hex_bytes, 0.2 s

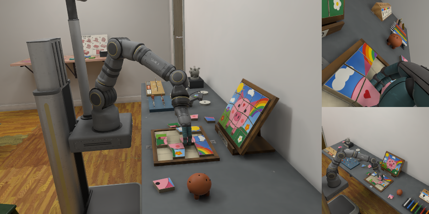R 70 400 777, 2 100 0, -3 0 -100, 37, tips 13 13 105, 20 63 106, 6 62 105. Base. Camera 420, -2 33 94, 100 5 0

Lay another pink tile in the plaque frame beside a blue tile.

7FE8017DE8008008008117FF7E580380381380380080E801800800800
